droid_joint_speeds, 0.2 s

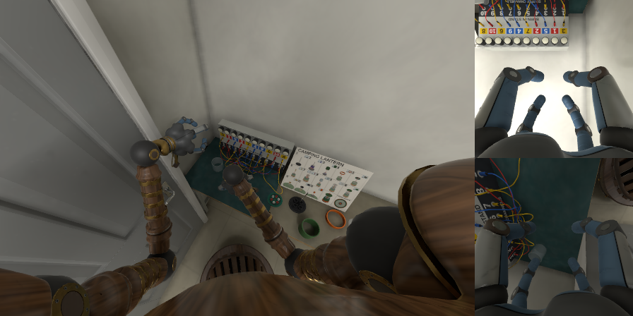R joints -31 -6 1 125 -14 -105 -74, 498 -77 207, 31 -9 -95, -13 98 -13, 102, tips 0 -61 179, 61 0 179, 0 60 179, -61 0 178. L joints 24 7 -30 138 28 -85 -60, 648 67 489, 71 -52 -48, 15 77 -62, 60, tips 0 40 179, 40 0 178, 0 -40 178, -40 0 179. Torso joints 580. Base. Head -10 54. Camera 106 -13 1015, 57 -11 -81, -18 -98 0

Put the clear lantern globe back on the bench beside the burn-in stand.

done
